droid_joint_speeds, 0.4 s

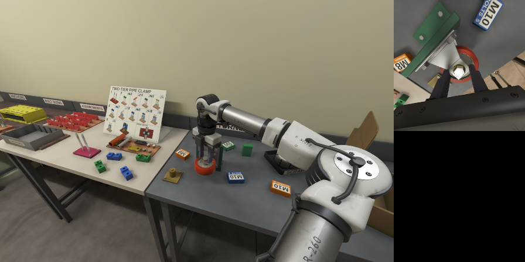R joints 57 112 -82 99 -67 94 92, 729 -28 127, 0 0 -100, -73 -68 0, 40. Torso joints 627. Base. Camera 261 1 515, 87 1 -49, 1 -100 0

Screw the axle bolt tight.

[0.00, 0.02, 0.02, -0.02, 0.02, 0.02, -0.01, 0.58, 0.000, 0.000, 0.000, 0.000]
